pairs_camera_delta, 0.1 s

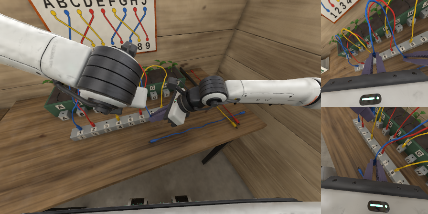R -31 45 456, -64 33 70, 34 -70 64, 11. L -147 -20 381, -33 6 94, 94 14 32, 11. Base. Camera 463, 0 -67 -74

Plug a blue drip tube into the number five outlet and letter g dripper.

R: position x=-1 y=+0 z=+0 rotation rx=+0.0 ry=+0.1 rz=-0.1 grip=-11 | L: position x=+0 y=+0 z=+0 rotation rx=+0.1 ry=+0.1 rz=+0.0 grip=-11 | base forward=+0 left=+0 turn_left=-2.1
